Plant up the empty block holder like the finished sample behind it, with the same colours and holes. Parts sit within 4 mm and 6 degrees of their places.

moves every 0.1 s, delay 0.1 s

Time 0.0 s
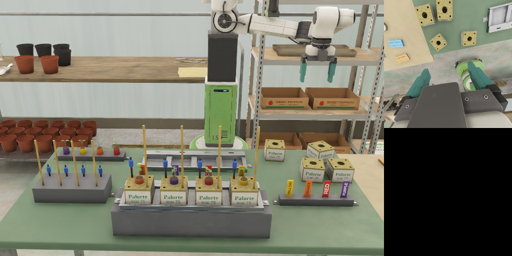C524 R618604589500600500400500505094e629572667

hold
R500497500
R500490500e500491500
R500483500e500483500
R499480500e500480500
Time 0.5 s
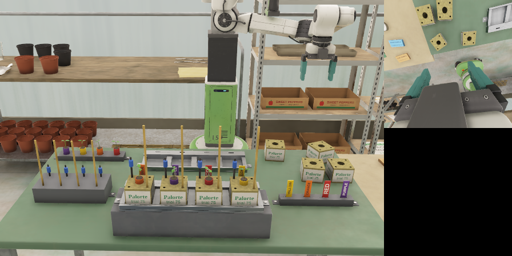C524 R618601589500600500400500505094e629570667

R500486500e500485501
R500493500
hold
hold
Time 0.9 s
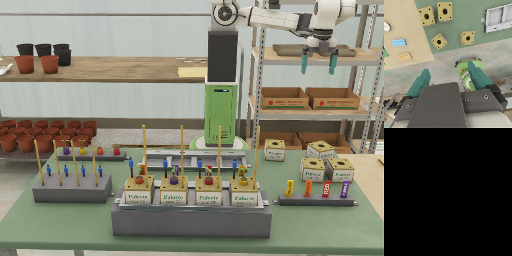C524 R618597589500600500400500505094e629564667

hold
hold
hold
Re498508497
Re496515494
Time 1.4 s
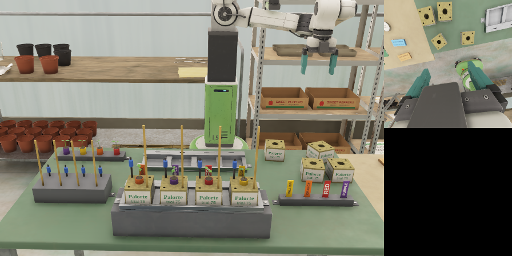C524 R618597589500600500400500505094e629564667

Re496515495
hold
hold
hold
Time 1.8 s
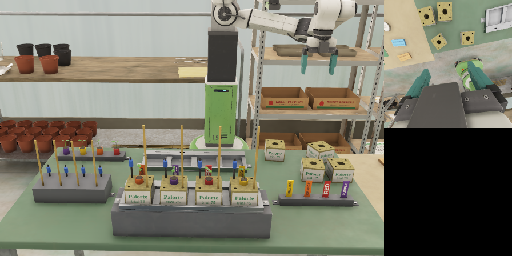C524 R618597589500600500400500505094e627569665

B502501500
B506502500
R500500500 B512504500
B518507500
B523509500
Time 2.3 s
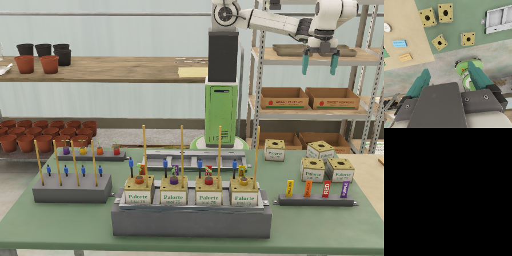C524 R619597586500600500400500505094e628569662

B527510500
B531511499
B534512499
B537513500
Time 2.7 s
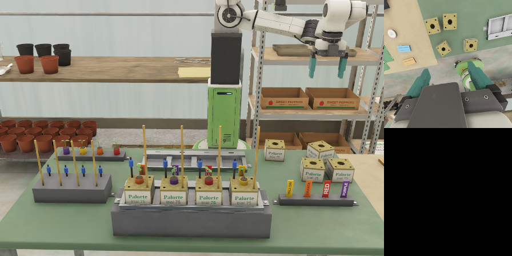C524 R622597574500600500400500505094e632569650

B538514500
B538514499
B537513499
B536513500
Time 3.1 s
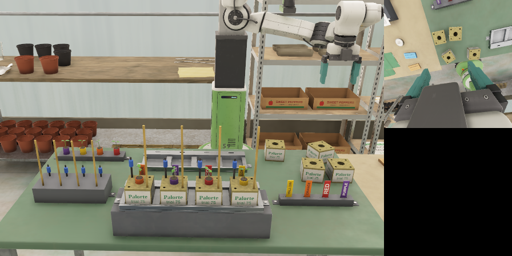C524 R627597557500600500400500505094e637569633

B533512500
B530511500
B526510500
B521508500
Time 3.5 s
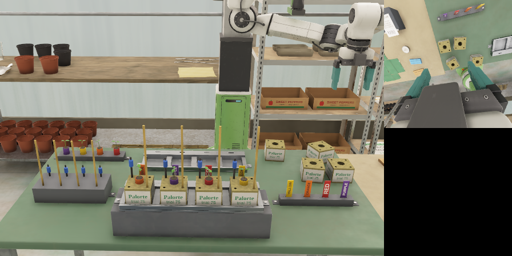C524 R632597542500600500400500505094e642569618

B516506500
B511504500
hold
hold
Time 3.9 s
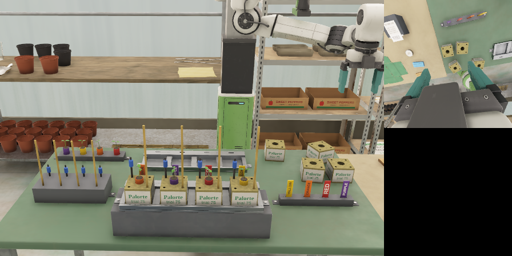C524 R634597535500600500400500505094e644569611

hold
hold
R492506508500500500496e504498511
R483514518e507496520
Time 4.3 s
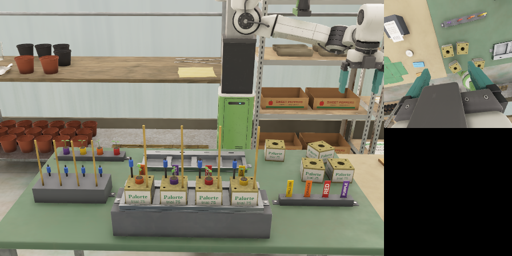C524 R634597535500600500400500505094e644569611

R475521526500501500500e509495528
R470527531e509494532
R467530534500502500500e509488533
R467531535e506494529
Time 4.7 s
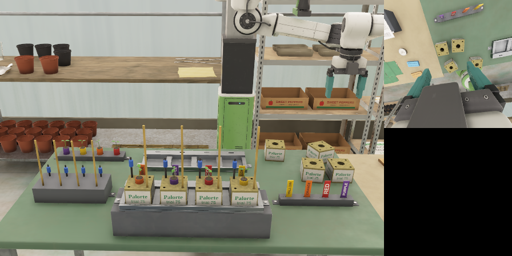C524 R625605544501600500400501506090e648567621

R467532535500501501500e502508524
R467533534500502501500e500519522
R468534533
R469534532501501501500
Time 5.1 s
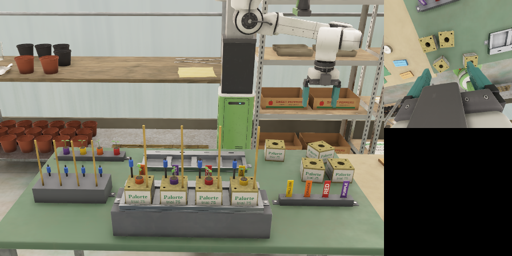C524 R611619559501600499400501509090e649569632

R470535531501501501500
R470537530500502500500
R471538529500502500500
R473539528e492523514
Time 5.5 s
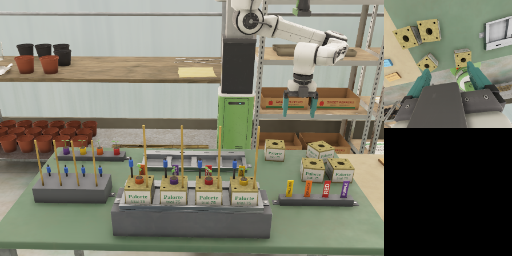C524 R598635573500600500401500511090e647580639

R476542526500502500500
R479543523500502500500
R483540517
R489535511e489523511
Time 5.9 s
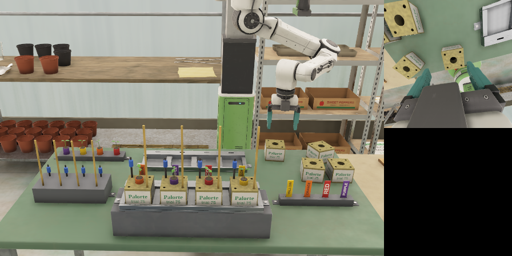C524 R588653584500600500401500513090e643591645

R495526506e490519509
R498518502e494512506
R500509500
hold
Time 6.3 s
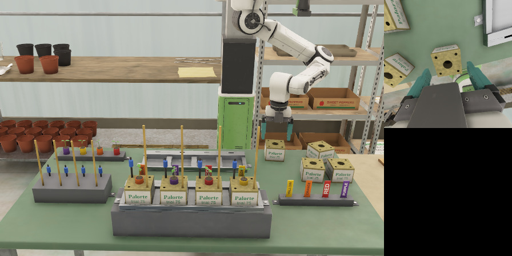C524 R585665587500600500401500513090e639598649

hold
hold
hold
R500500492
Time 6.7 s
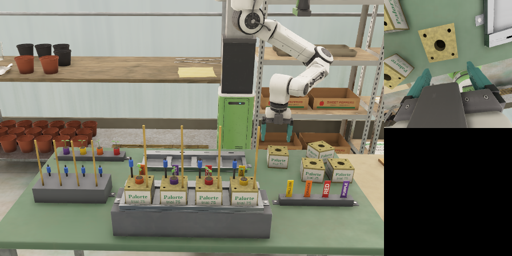C524 R585665587500600500401500513090e639598649

R500501484
R500504480
R500508481
R500514488
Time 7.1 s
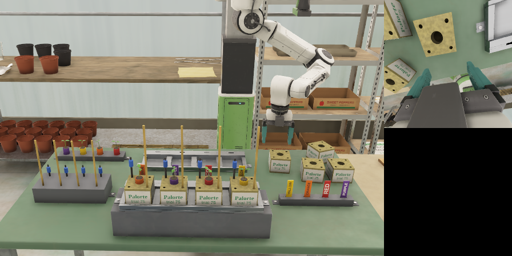C524 R585666582500600500401500513090e639600644

R500518496
R500516500
R500512501
R500507500500501500500
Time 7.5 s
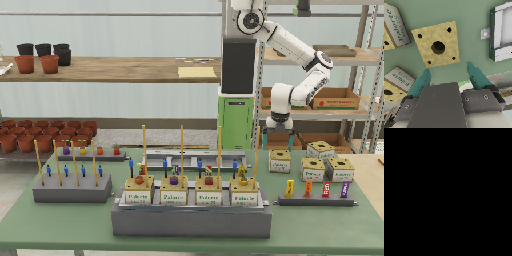C524 R585673578500600500401500513090e637603642

hold
hold
hold
R501488501
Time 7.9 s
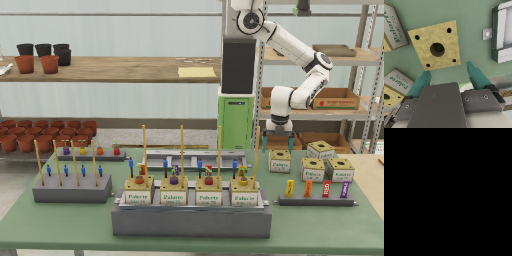C524 R585675578500600500401500514090e637603642

R500476500
R500470500
R500472496
R500480484
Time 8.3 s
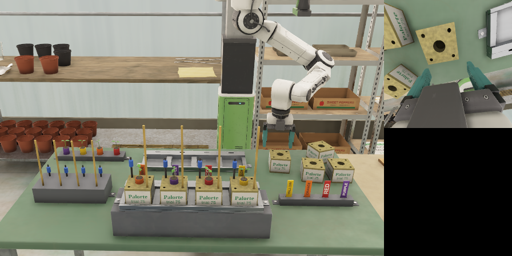C524 R585666578500600500401500514090e638600641

R499490472
R499501468
R500507471
R500510482
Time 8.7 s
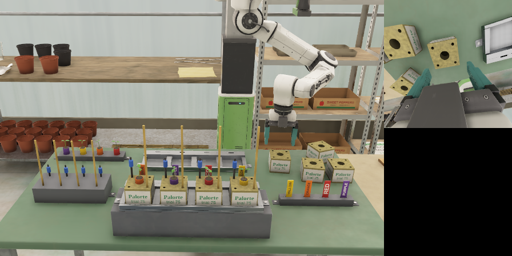C524 R585662569500600500401500514090e638600632

R500511492
R500507498
hold
R500500500
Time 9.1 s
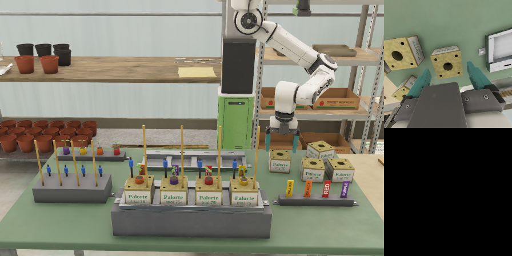C524 R585666564500600500401500514090e636602628

R500500500500501500500
hold
hold
R500510500
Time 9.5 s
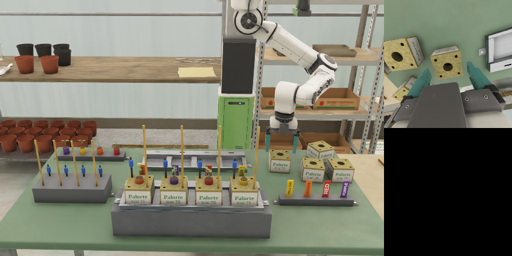C524 R585666564500600500401500515090e636601628

R501520500
R501521501
R500516501
R500509500
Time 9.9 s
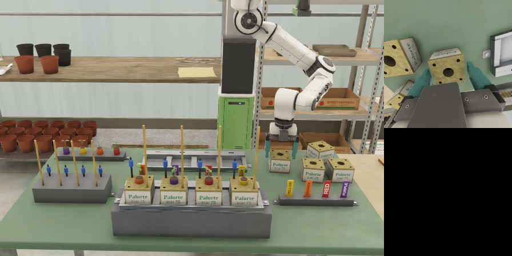C524 R585673564500600500401500515090e635604629

R500503500
hold
hold
R500500500500499500481
hold
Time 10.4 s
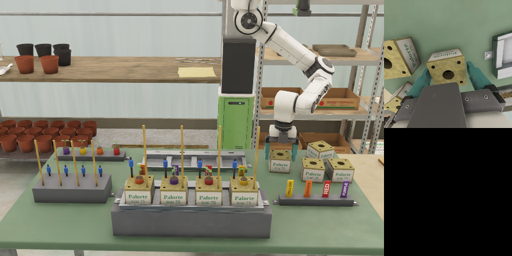C524 R585674564500600500401500515090e634605629

hold
hold
hold
hold
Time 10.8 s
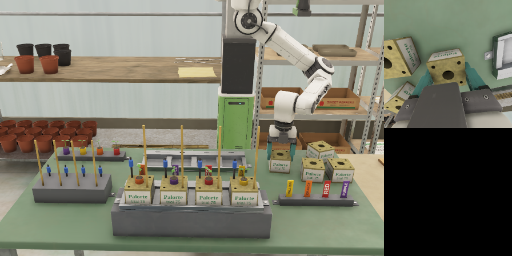C524 R585675564500600500401500514075e634605629

R499497500
R498488500
R494478501
R479472502
R463473502
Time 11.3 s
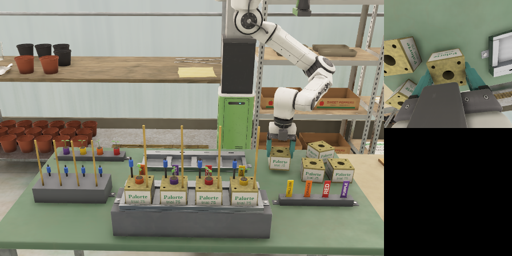C524 R584670564500600500401500514075e635604628

R453478502500499500500e488507469
R450483502e483510466
R448487503500498500500e479511463
R448489503e480502456
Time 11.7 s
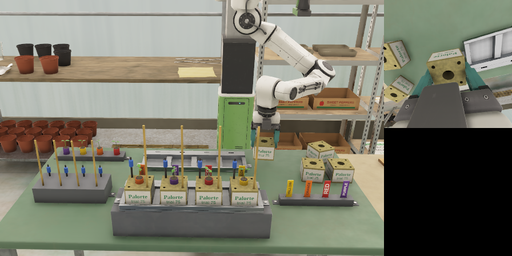C524 R566660565500600500401500513075e630606616

R448491503500499501500e477499454
R447492503500499501500e474495451
R447494503500498500500e470491448
R448495502e465492451
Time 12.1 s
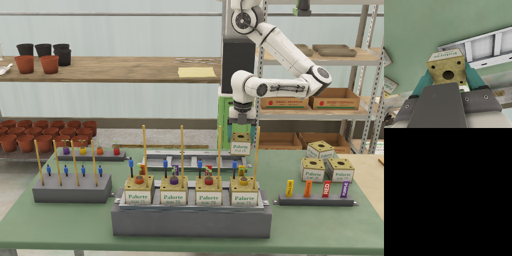C524 R544656566500600500401500511075e620606597

R447496503500499501500e460499459
R447497503500498501500e457495460
R447497503e454496465
R447498503499499500500e451501472
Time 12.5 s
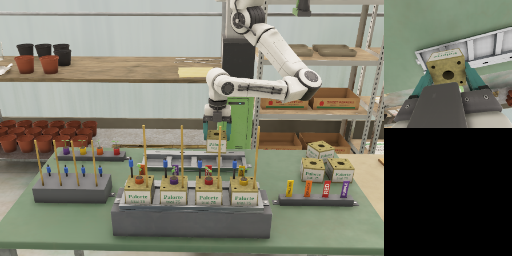C524 R521655568500600500400500508075e603604577

R447499503499498501500e449506480
R447500503e449505483
R448501503500499500500e448503486
R448503503500499500500e448502490
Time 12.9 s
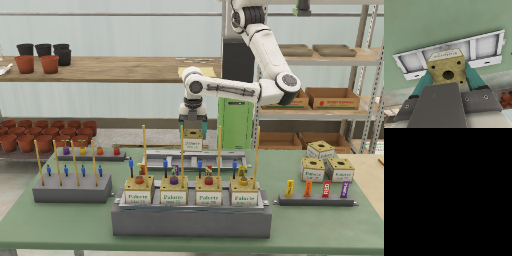C524 R498654569500600500400500506075e581605567

R448505502500498501500e449501493
R449507502e451500496
R454510502e456500499
R461513502499499500500
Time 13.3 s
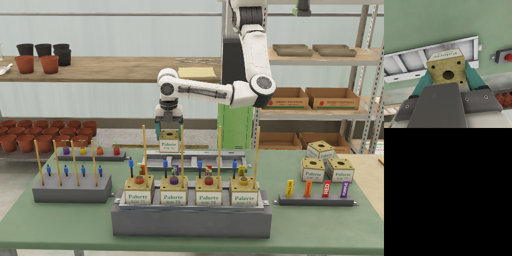C524 R476656570500600500400500504075e558605564

R475516501
R488516500
R497511500
R499505499
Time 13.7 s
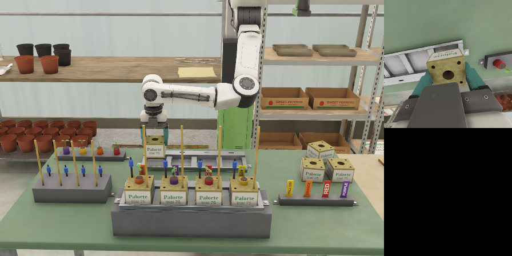C524 R464663571501600500400501503075e547606566

R500502499
hold
hold
hold
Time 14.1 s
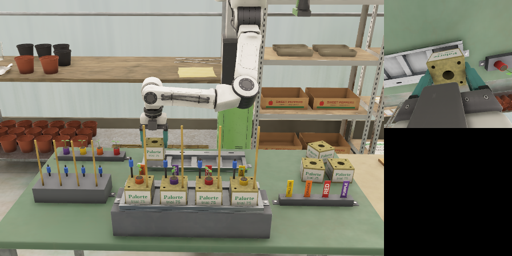C524 R464664571500600500400500503075e547607566

hold
R501502498
R502505496
R502506497
R501505499
R500508501
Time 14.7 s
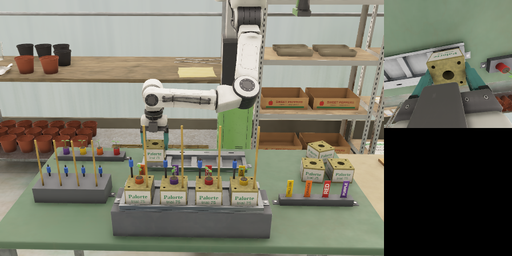C524 R465666570500600500400500503075e547608567

R500511502
R500512502
R500511500
R500508500
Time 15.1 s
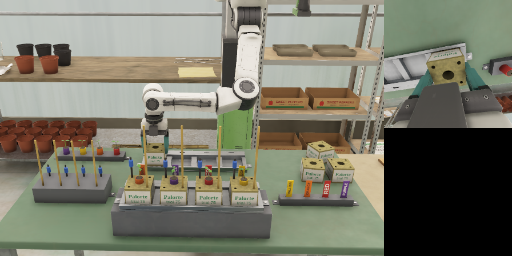C524 R465671570500600500400500503075e547610568

R500504500
hold
R500500500
hold
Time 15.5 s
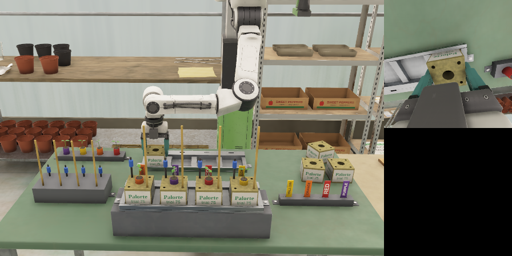C524 R465673570500600500400500503075e547611569

hold
R500500501500500500515
hold
hold
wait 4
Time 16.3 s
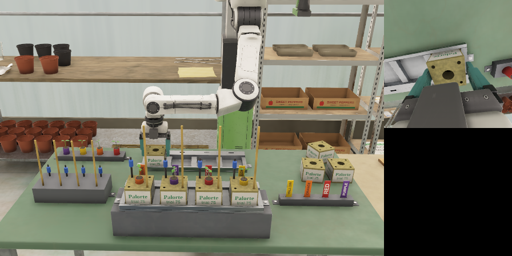C524 R465673570500600500400500503090e548611569

hold
R500493500e501494496
R500480500
R502470499
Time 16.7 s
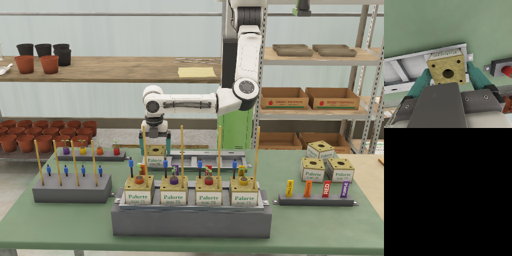C524 R465671570500600500400500503090e547610568

R506466499
R518469497
R535475494500501500500e535493493
R548483492e548496497
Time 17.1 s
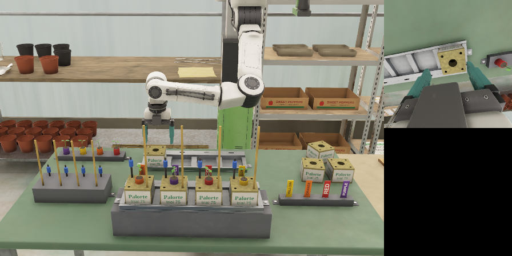C524 R470658569500600499400500503090e551606565

R554488492501501500500e553498502
R555491493501502500500e554498506
R555493492e553496509
R555495492500502499500e553495513
